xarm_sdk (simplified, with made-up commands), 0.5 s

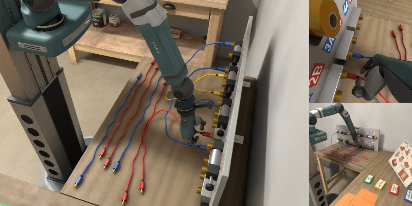R 668 -74 64, 47 50 -73, -24 -72 -65, 11, tips 18 28 106, 17 66 107, 6 43 73. Base. Camera 694 -741 874, -21 67 -71, 95 30 0
arm.set_servo_cartesian([668.4, -74.0, 64.4, -138.4, -12.9, -29.4])
arm.set_gripper_position(98)
arm.move_thumb(17.6, 28.2, 106.3)
arm.move_index(17.5, 65.5, 107.1)
arm.move_middle(6.4, 43.1, 72.6)
base.move(0.0, 0.0, 0.0)

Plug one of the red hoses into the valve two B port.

arm.set_servo_cartesian([664.1, -39.9, 135.7, -140.6, -16.0, -15.6])
arm.set_gripper_position(116)
arm.move_thumb(17.6, 27.2, 106.3)
arm.move_index(17.2, 66.5, 107.7)
arm.move_middle(6.4, 43.3, 73.8)
base.move(0.2, 0.0, 0.0)
